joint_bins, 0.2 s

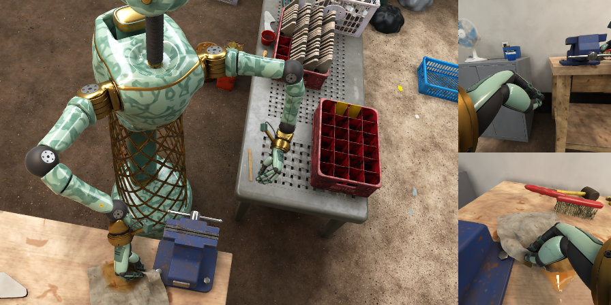R joints 114 52 39 107 -141 -46 152, 498 -249 20, 42 40 -82, 58 -81 -10, 0, tips 12 29 105, 18 40 105, 3 40 105. L joints 109 53 0 95 -105 58 58, 387 216 -12, 9 -76 -64, -93 16 -32, 0, tips 11 -36 102, 19 -40 105, 3 -42 105. Torso joints 682. Camera 769 -316 1171, -37 36 -86, 49 86 14

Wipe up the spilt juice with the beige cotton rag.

132 139 127 170 108 104 141 0 128 128 128 128 128 128 128 128 128 128 128 128 127 128 128 129 0 128 128 128 128 128 128 128 128 128 128
